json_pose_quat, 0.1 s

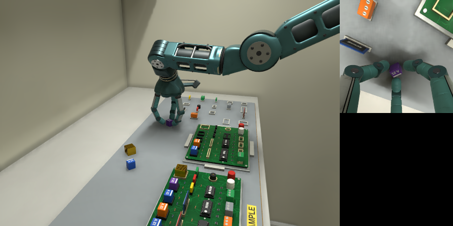R 571 -272 34, 0 0 -100, 30 95 0, 30, tips 0 -23 153, 20 12 152, -20 12 152. Base. Camera 560 524 388, 1 -92 -38, -100 -1 0
{"arm": {"position": [0.571, -0.272, 0.034], "rotation": [0.001, 0.154, 0.988, 0.000], "gripper": 0.030, "thumb": [0.000, -0.023, 0.153], "index": [0.020, 0.012, 0.152], "middle": [-0.020, 0.012, 0.152]}, "base": [0.000, 0.000, 0.000]}

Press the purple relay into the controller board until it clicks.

{"arm": {"gripper": 0.025, "thumb": [0.000, -0.019, 0.153], "index": [0.017, 0.010, 0.152], "middle": [-0.017, 0.010, 0.152]}}
